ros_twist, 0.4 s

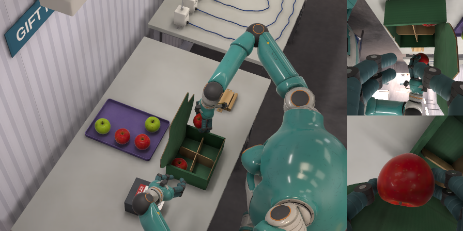R 376 -243 155, 14 -11 -98, -46 87 -16, 61, tips 0 -40 145, 12 39 147, -12 37 147. L 405 91 226, -28 -77 -57, 94 -34 0, 22, tips 0 20 145, 12 -19 147, -12 -19 147. Base. Camera 261 933 1763, 11 -59 -80, -97 -24 4

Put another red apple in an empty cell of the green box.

right_twist: {linear: {x: 0.062, y: 0.103, z: -0.034}, angular: {x: -0.03, y: 0.11, z: 0.00}}
right_gripper: {position: 0.046}
right_thumb: {thumb_x: 0.000, thumb_y: 0.000, thumb_z: 0.000}
right_index: {index_x: 0.000, index_y: 0.000, index_z: 0.000}
right_middle: {middle_x: 0.000, middle_y: 0.000, middle_z: 0.000}
left_twist: {linear: {x: 0.000, y: 0.000, z: 0.000}, angular: {x: 0.00, y: 0.00, z: 0.00}}
left_gripper: {position: 0.023}
left_thumb: {thumb_x: 0.000, thumb_y: 0.000, thumb_z: 0.000}
left_index: {index_x: 0.000, index_y: 0.000, index_z: 0.000}
left_middle: {middle_x: 0.000, middle_y: 0.000, middle_z: 0.000}
cmd_vel: {linear: {x: 0.000, y: 0.000}, angular: {z: 0.000}}
